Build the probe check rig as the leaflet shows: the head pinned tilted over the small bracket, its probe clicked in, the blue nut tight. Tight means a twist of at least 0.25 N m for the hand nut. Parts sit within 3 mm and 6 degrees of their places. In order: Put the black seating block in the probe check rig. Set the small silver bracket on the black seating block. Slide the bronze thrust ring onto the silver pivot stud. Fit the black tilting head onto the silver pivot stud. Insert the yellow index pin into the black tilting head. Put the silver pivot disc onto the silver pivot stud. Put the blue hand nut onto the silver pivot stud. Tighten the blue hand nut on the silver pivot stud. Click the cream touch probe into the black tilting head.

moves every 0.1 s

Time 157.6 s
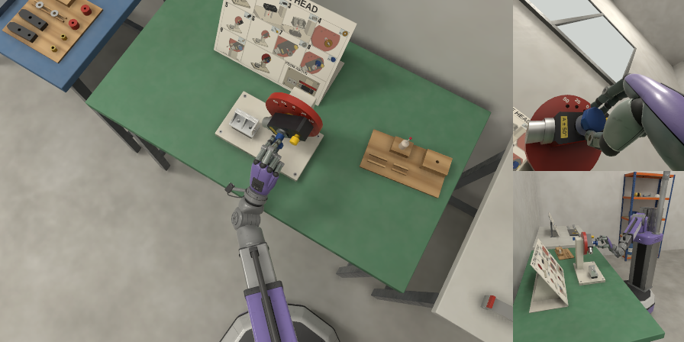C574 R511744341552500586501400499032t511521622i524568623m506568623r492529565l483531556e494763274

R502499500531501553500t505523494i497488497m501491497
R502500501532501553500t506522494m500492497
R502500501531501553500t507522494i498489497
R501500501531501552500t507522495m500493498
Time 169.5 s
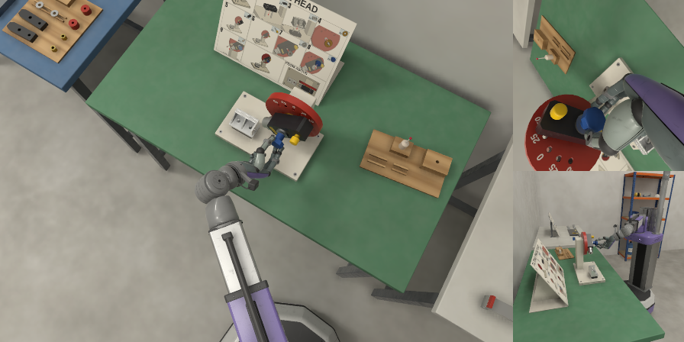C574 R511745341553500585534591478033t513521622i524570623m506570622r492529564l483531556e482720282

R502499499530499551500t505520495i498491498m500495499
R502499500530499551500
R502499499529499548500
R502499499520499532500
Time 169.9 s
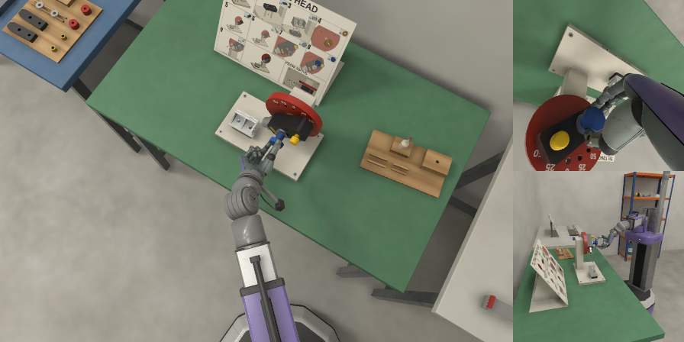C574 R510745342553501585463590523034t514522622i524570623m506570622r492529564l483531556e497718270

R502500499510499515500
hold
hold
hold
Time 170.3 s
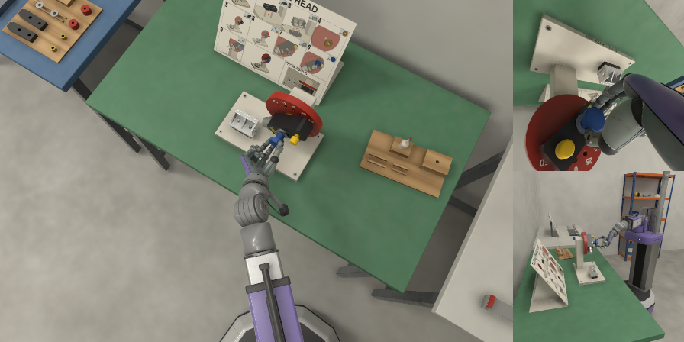C574 R510745342553501585451582530034t514522622i524570623m506571622r492529564l483531556e500720268

Rt502510498i499495499m500497499r500500499
R502500499499500497500t500501500i500501500m500501500r500500499
R502500499498500496500t500499500r499500500
R502499500496499492500i500501500m500501500r499500500
R502499500488499480500t501500500i500501500m500501500r500500499
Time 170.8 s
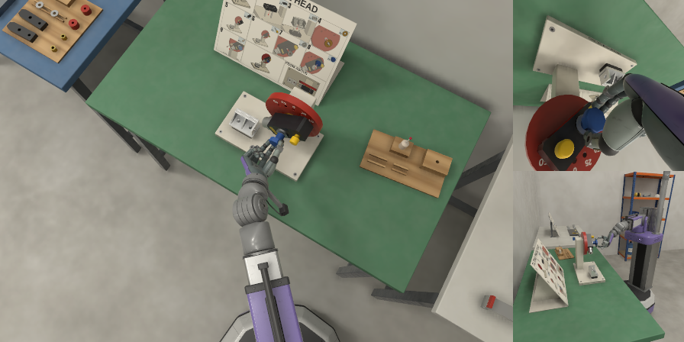C574 R510745341553500585455585528037t514519622i524572623m506572622r492529565l483531557e500719268

R502499500480500466500t500499500i500502500m500501500r500500499
R501499500474500455500t500496500i500505500m500504500r501500500
R501499499471500451500t500494499i500507500m500506500r500500503l500500506
R501499499470500449500t501496500r499502509l500499507
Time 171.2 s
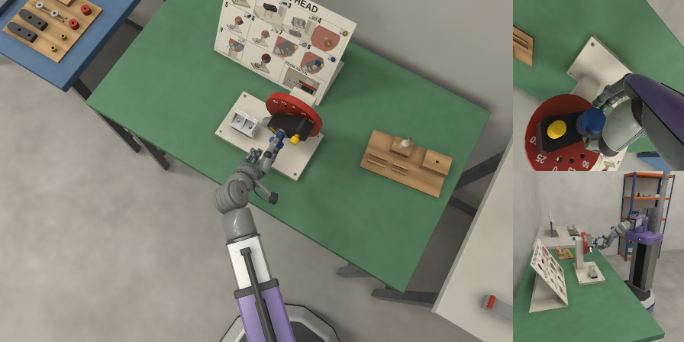C574 R511745342552500586503600498045t514516622i524577623m506576623r492528566l483531558e489718277

R501498499470501448500t501499500m500503500l500500506
R501498499470501448500r500501506l500501507
R501498499470501447500t500501500r500501503l500501506
R501499499470501447500r500501503l500501506
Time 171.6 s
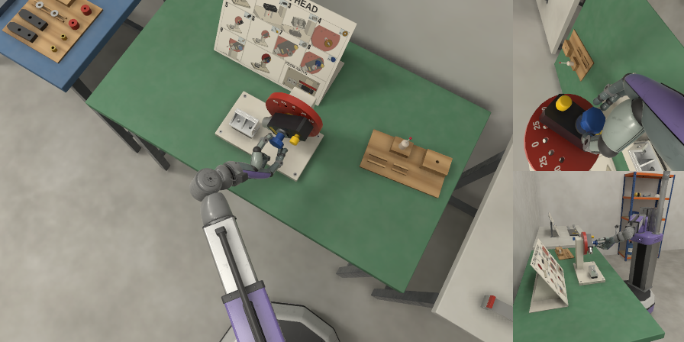C574 R511745341552501586562569462049t515515622i524579623m506579623r492530575l482531567e475727287

R501499500470501448500r500501502l500501502
R501499500470501448500l500501502
R500499500470500448500
R500499499470500448500l500500502
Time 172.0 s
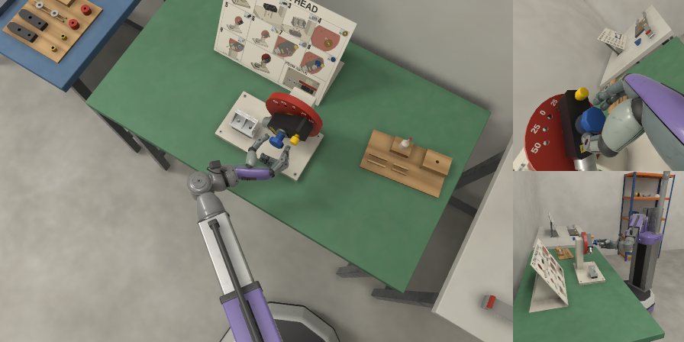C574 R511744342552501585585498448049t515515622i524579623m506579623r492531578l482532569e471744290

R500499499470500447500
R501499499470500447500
R501500499470500447500
R501500499470500448500
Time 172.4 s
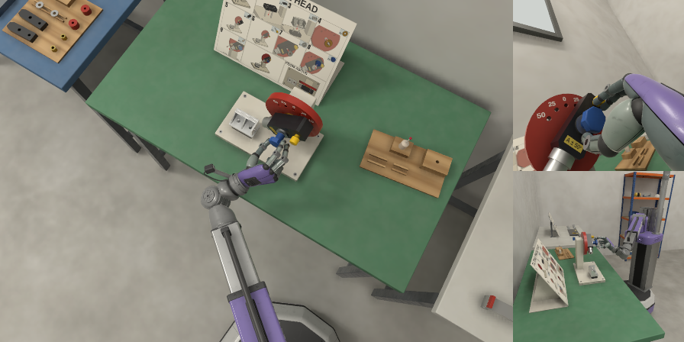C574 R511744342553501585558427464049t515515622i524579623m506579623r492531578l482532570e479759285

R500500499470499448500
R500500499469499447500
R500500499469499448500
R500500499469499447500
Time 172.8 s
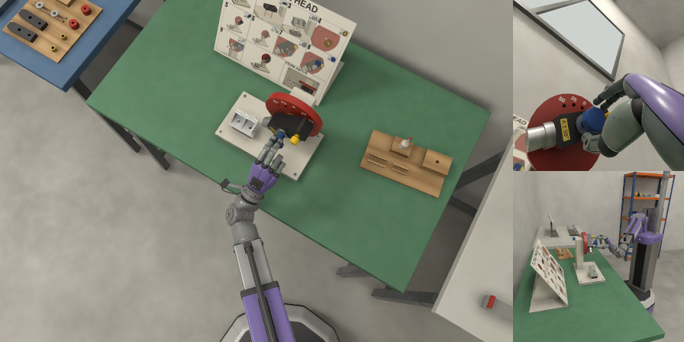C574 R511744342553501585498400502049t515515622i524579623m506579623r492531578l482532570e494763274

R501500499469499448500
R501500498469499447500
R501501498470499451500
R501501498480499466500
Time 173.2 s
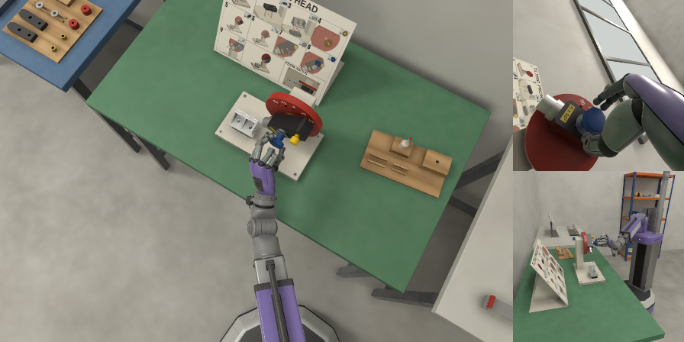C574 R510744342553500585439430538049t515515622i524579623m506579623r492531578l482532570e507753264

R502501498490499484500
hold
R501499499
hold
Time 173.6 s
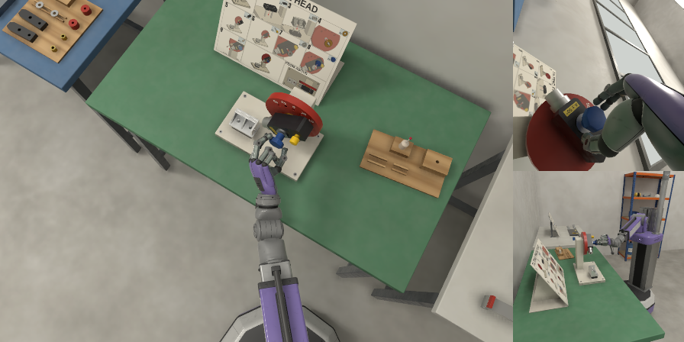C574 R511744342553500585430443544049t515515622i524579623m506579623r492531578l482532570e509750262

Rt500503500i500497500m500497500
Rt500505500i500495500m500496500
Ri500495500m500496500
Ri500495500m500496500
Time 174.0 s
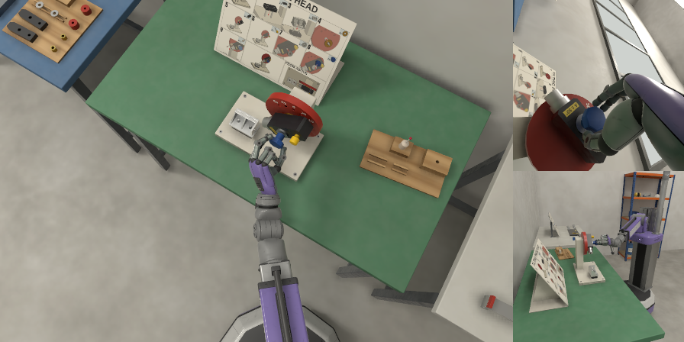C574 R511744342553500585430443543041t515519622i524575623m506575623r492531578l482532570e509750262

Ri500495500m500496500
Rt500503500i500495500m500496500
Rt500504500i500499500m501496500
Rt500501500i500498500m501500500
Rt501507498i499494499m500497499r500499498l500500499
Rt501514497i499491499m499493498r500499496l501499497
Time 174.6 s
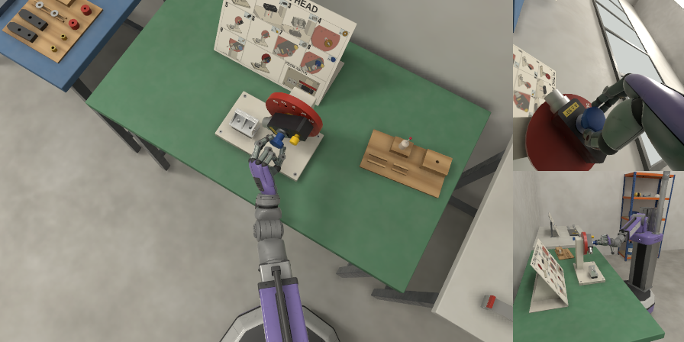C574 R510744342553500585430443543036t515521622i524572623m506572623r492531578l482532570e509750262

R501499499506500510500t501516496i499490498m499492498l502499496
R501499499517500528500t502516496i499489498m500491498r500499496l502500496
R501499500526500544500t502517496r500499496l502500496
R502499499530500550500t503519495i498489498m500491497r500499496l501499496
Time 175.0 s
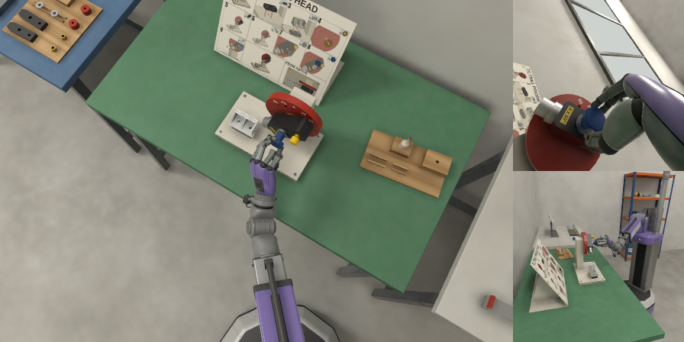C574 R510744342552501585458413526034t514522622i524570623m506571623r492530573l483531564e505756265

R502499499531500551500r500499496l501499496
R502499499531501552500r500499496l501499496
R502499500531501553500r500499496
R502499500530501552500r500499496l500500498
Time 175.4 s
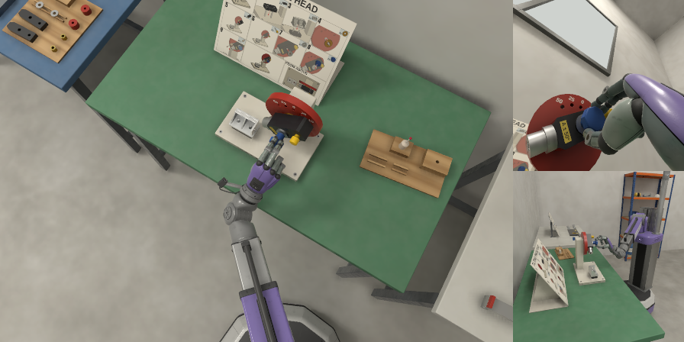C574 R511744341551500586523404487033t515522622i524570623m506570622r492529568l484530559e491763276

R502500500531501552500r500499496
R502500500530501552500
R501499500530501552500r500500497l500501499
R501499500530501552500
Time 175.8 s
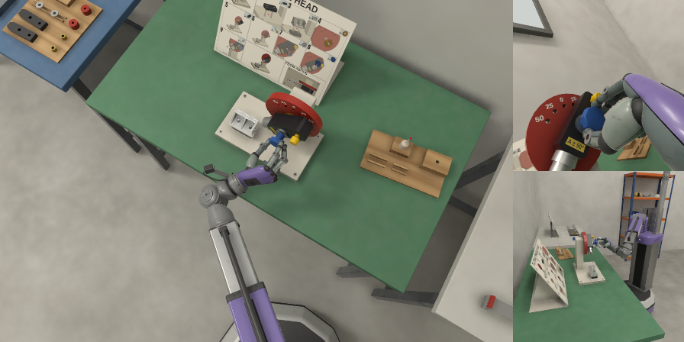C574 R511745341551500586575451455033t516522622i524570623m506570622r492528565l483530557e476757286

R501499500530501552500
R502499500530501552500
R502499500529500552500t501519495r499501498
R502499500529500552500
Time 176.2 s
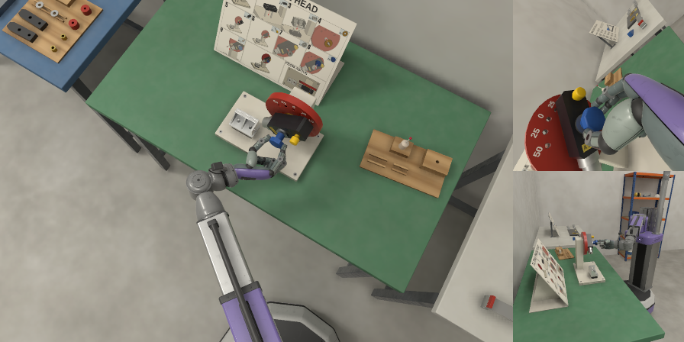C574 R511745341552500585582527450033t515521622i524570623m506570622r492529564l483531557e471740290

R502499500529500551500
R502499500530500552500
R501499500530500552500
R502499500530500552500
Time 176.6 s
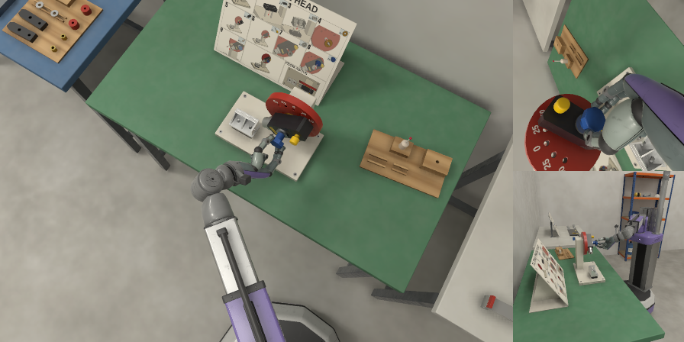C574 R511745342553500585542587474033t514521622i524570623m506570622r492529564l483531557e477724285

R502500500530500552500
R502500500530499552500
R502499500531499552500
R502499500531499551500t504520494m500494498
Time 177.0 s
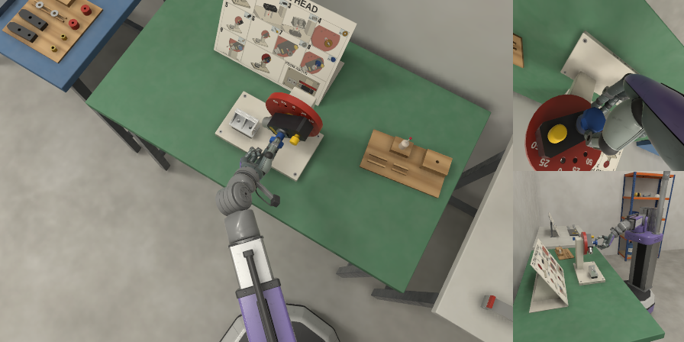C574 R511745342553500585477596514033t513521622i524569623m506570622r492529564l483531557e492717274

R502499500525499541500
R502498500514499523500
hold
R502499500
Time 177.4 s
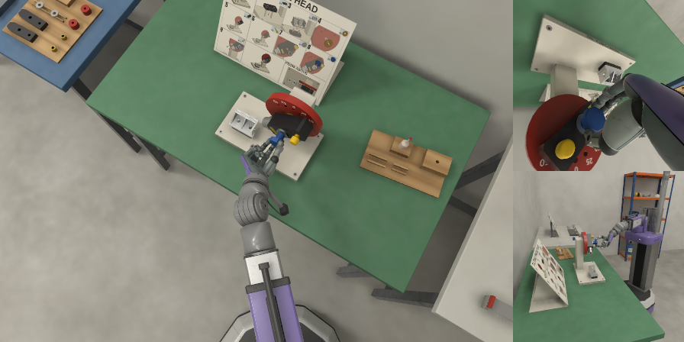C574 R510745342553501585451582530033t514522622i524570623m506570622r492529564l483531557e500720268

hold
Rt503515497i499492499m500494499r500500499
Rt501505499i500497500m500498500
R502500500499500498500t500499500i500501500m500501500r499500500l499500500
R502499500498500497500r499500500l499500500
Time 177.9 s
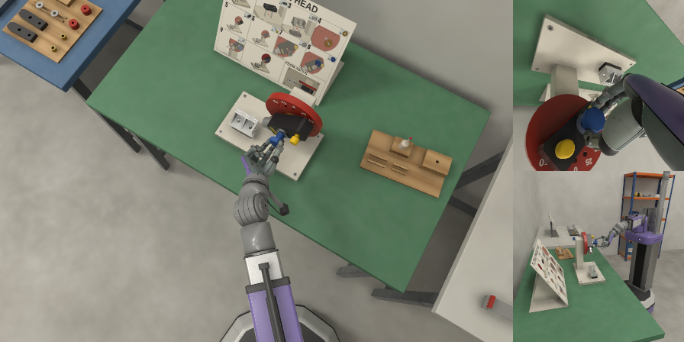C574 R511745342553500585453583529036t514520622i524571623m505571623r492529564l482531557e500720268

R502499500496500493500m500501500r500500499l501500500
R501499500489500481500t500499500i500501500m500501500r501500500l501500500
R501500499480500467500t500497500i500503500m500503500
R501499499474500456500t500494500i500508500m500507500r500500503l500500502
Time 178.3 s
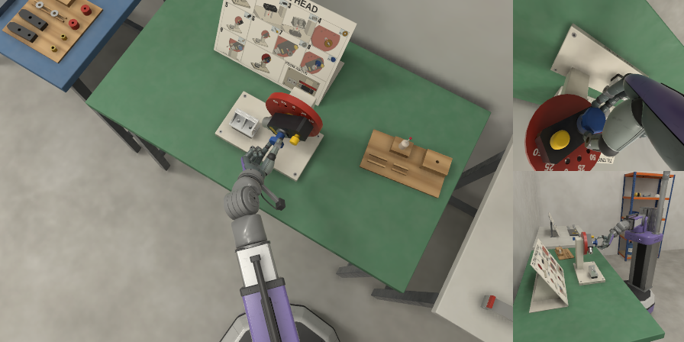C574 R511745342552500585479597513041t514518622i524574623m505574623r492529565l482531556e496718272

R501499499471500451500t501496500m501506500l500500508
R501499499470500448500t501498500r499502509
R501499499469501448500t501501500l500501506
R501498499469501448500r500501504
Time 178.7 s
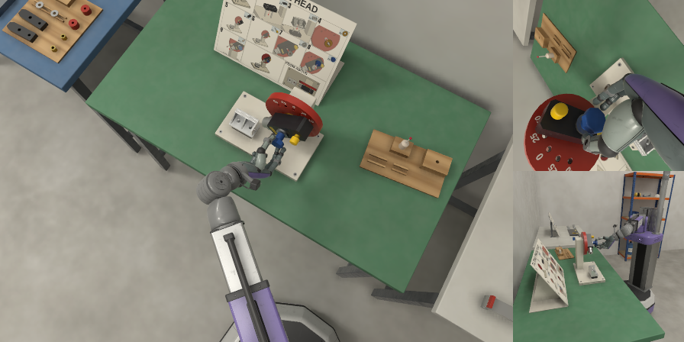C574 R511745342552500586543586474049t515515622i524580623m506579623r491530573l482531564e481721283

R501498500470501448500r500501503l500501502
R500498499470501448500r500501503l500501502
R500499499470501448500r500501504l500501505
R500499499470501448500
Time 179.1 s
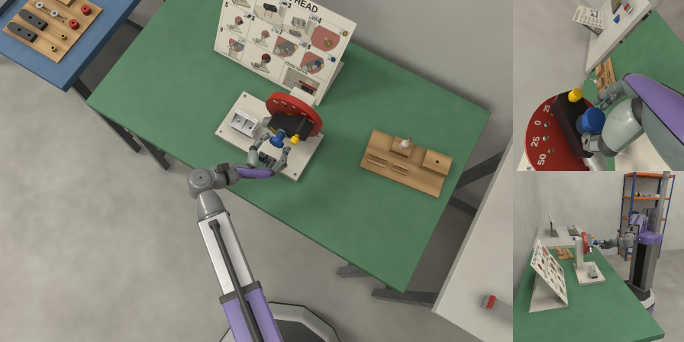C574 R511744342552501585582526450049t515516622i524580623m506579623r492531577l482532568e472735290

R500499499470500448500l500500503
R501500499470500448500
R501500499471500448500
R500500499471500448500
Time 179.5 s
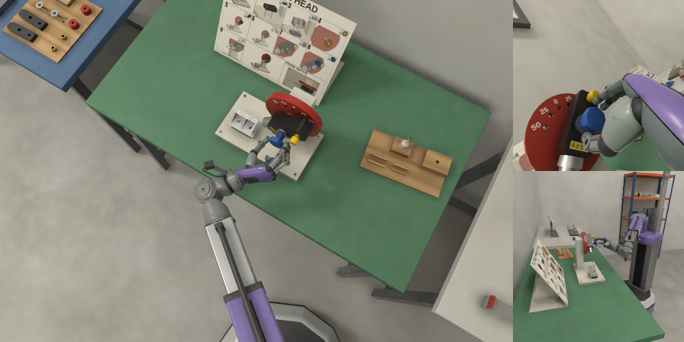C574 R511744342552501585578459453049t515516622i524580623m506579623r492531578l482532570e474753288

R500499499470499448500
R500499499470499448500
R500500499470499447500
R500500499470499448500
